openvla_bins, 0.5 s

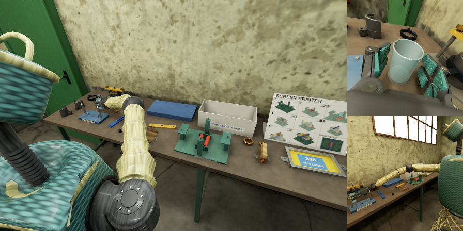R -646 -118 1429, -63 -10 77, 73 -41 55, 72. Base. Camera 762, -4 -82 -57

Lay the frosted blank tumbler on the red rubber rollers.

126 128 131 127 128 128 119 128 128 128
